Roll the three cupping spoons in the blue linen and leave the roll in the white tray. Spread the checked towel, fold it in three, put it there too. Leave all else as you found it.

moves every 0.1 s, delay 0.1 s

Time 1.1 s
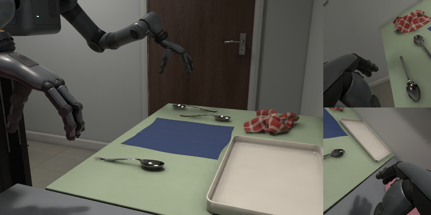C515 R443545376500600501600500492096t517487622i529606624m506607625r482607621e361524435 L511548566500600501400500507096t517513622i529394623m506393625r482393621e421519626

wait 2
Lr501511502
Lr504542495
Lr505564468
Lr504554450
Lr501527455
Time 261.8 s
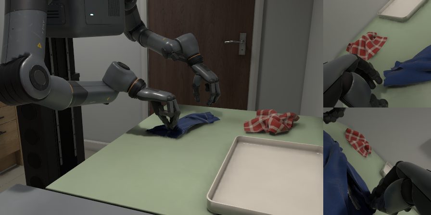C515 R501577474533593485592465482000t515539624i524548624m506550625r486543556e422530406 L535569527493600503417493556031t517477624i526430625m506429625r487460567e465505610

R496507502
hold
hold
hold
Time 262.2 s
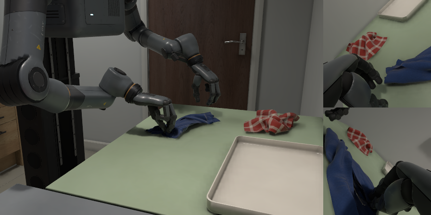C515 R500579475533593485592464482000t515539624i524548624m506550625r486543556e421530407 L535569526493600503417493556031t517477624i526430625m506429625r487460567e465505610

hold
Rt508541478i499482490m500481488
Rt505529486i499490495m500489493r500499502
Rt503506496i501507500m500505498r500499505
Rt502489499i501516501m500516499r500498509
Rt502486499i502519500m500518500r500499508
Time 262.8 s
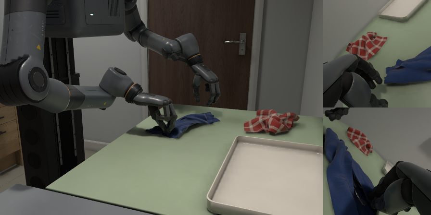C515 R500579475533593485592464482000t515539624i524549624m506551624r487542558e421530407 L535569526493600503417493556031t517477624i526430625m506429625r487460567e465505610

Rt501483501i502517500m500515501
Rt500492501i501509500m500506501r500500503
Ri500502500m500500501
R499500500m500499500
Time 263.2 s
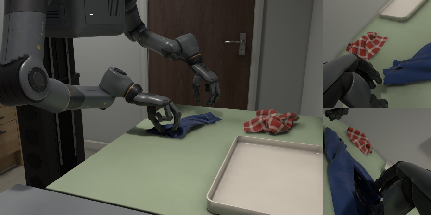C515 R500579475534593485592464482027t517526623i526569624m506569624r487541566e421530407 L535569526493600503417493556031t517477624i526430625m506429625r487460567e465505610

R495498501501499502500i500498500m500499500
R490496502502497506500t499500500
R488492502502494509500
R488488503502491511500t500501500
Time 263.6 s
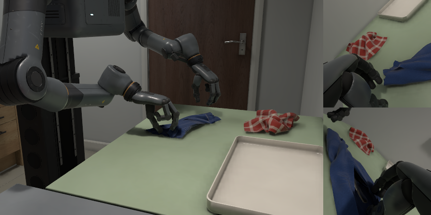C515 R498578476530595487593468483026t517525624i525568624m506568625r487540567e420530406 L535569527493600503417493556031t517477624i526430625m506429625r487460567e465505610

R489486504502487512500
R490487504502485512500e507487482
R492488505501484510500e510486483
R494490506501483507500e511486484
